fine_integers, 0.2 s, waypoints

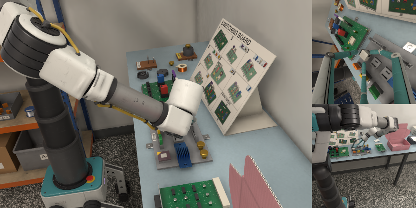R 491 -274 36, -3 71 -70, 3 -70 -71, 45, tips 0 -29 199, 24 15 199, -25 14 199. Base. Camera 388 -1090 616, 5 84 -53, 99 -12 -9
49098,-27353,3576,-23507,-498,175,4485,0,-2882,19930,2448,1457,19916,-2539,1435,19903,0,0,0

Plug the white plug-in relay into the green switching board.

49048,-26882,3111,-23510,-559,194,3977,0,-2532,19930,2198,1307,19916,-2239,1285,19903,0,-5,1
